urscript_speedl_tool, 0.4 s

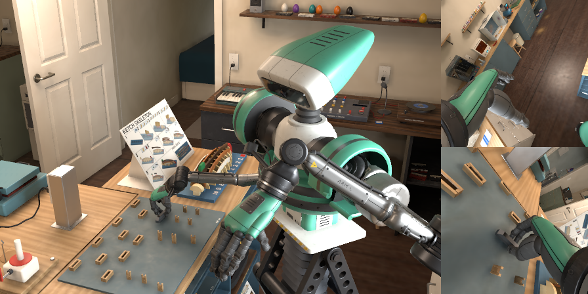R -228 1043 1675, 9 97 24, -94 0 35, 9, tips 15 34 124, 24 59 125, 6 58 125, -10 40 64, -21 39 57. L 36 588 788, 1 100 0, 82 -1 57, 96, tips 15 12 123, 21 -106 124, 4 -106 125, -12 -107 122, -28 -104 102. Base. Camera 1074, 0 42 91, 100 1 0

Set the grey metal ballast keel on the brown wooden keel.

speedl(in_tool([-0.061, -0.003, -0.121, 0.00, 0.00, 0.00]), a=5) # right
rq_move(255) # right
set_thumb([0.000, 0.000, 0.002]) # right
set_index([0.000, 0.000, 0.000]) # right
set_middle([0.000, 0.000, 0.000]) # right
set_ring([0.000, 0.001, -0.011]) # right
set_little([0.000, 0.003, -0.005]) # right
speedl(in_tool([0.000, 0.000, 0.000, 0.00, 0.00, 0.00]), a=5) # left
rq_move(0) # left
set_thumb([0.000, 0.000, 0.000]) # left
set_index([0.000, 0.000, 0.000]) # left
set_middle([0.000, 0.000, 0.000]) # left
set_ring([0.000, 0.000, 0.000]) # left
set_little([0.000, 0.000, 0.000]) # left
set_base([0.000, 0.000, 0.000])
